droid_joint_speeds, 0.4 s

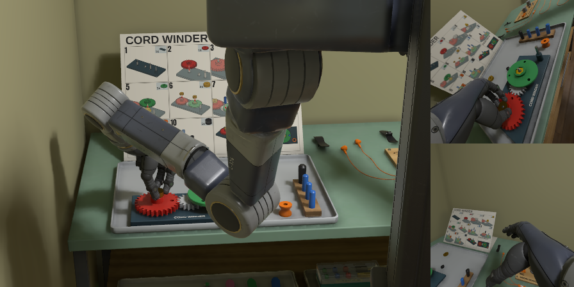R joints -4 33 -1 100 37 -73 12, 567 -13 1089, 16 68 -72, 92 15 35, 96, tips 15 -12 123, 21 106 124, 4 106 125, -13 107 122, -28 104 102. L joints 26 31 35 79 19 -99 -77, 442 455 856, 0 0 -100, -92 40 0, 14, tips 21 -33 123, 23 -63 125, 0 -61 124, -10 -43 56, -22 -42 51. Torso joints 612. Base. Camera -781 150 1499, 91 14 -40, 15 -99 -1

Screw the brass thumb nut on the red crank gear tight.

[0.00, 0.00, 0.00, 0.00, 0.00, 0.00, 0.00, 0.00, 0.000, 0.000, 0.000, 0.000, 0.000, 0.000, 0.000, 0.000, 0.000, 0.000, 0.000, 0.000, 0.000, 0.000, 0.000, 0.00, 0.00, 0.00, 0.00, 0.00, 0.00, 0.00, 1.00, -0.003, -0.001, 0.000, 0.001, -0.008, 0.005, -0.001, 0.002, -0.004, 0.000, 0.000, 0.000, 0.000, 0.000, 0.000, 0.000, 0.000, 0.000, 0.000]
